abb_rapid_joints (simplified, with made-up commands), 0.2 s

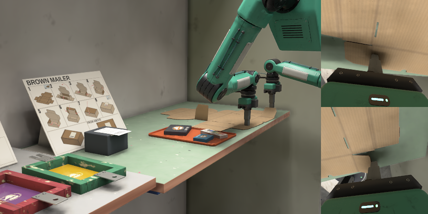R joints 7 26 -10 101 25 -103 -2, 503 -363 53, 0 -4 -100, 27 -96 3, 0. L joints 32 9 -73 92 32 -93 88, 415 -70 15, 0 0 -100, 27 -96 0, 0. Torso joints 795. Base. Camera -834 1398 418, 78 -60 -17, -61 -79 0
T_ROB_R: MoveAbsJ [7.3,26.2,-9.9,101.5,24.8,-103.0,-2.0], v10, fine, tool0;
T_ROB_R: g_MoveTo 0.0;
T_ROB_L: MoveAbsJ [31.5,8.8,-73.4,92.3,32.3,-92.8,88.5], v10, fine, tool0;
T_ROB_L: g_MoveTo 0.0;
Set_torso [795.1];
Set_base [0.0,0.0,0.0];

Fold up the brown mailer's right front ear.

T_ROB_R: MoveAbsJ [7.4,23.6,-12.0,105.4,24.2,-106.5,1.3], v300, fine, tool0;
T_ROB_L: MoveAbsJ [31.3,8.7,-73.5,91.4,32.3,-91.7,88.1], v20, fine, tool0;
Set_torso [794.0];
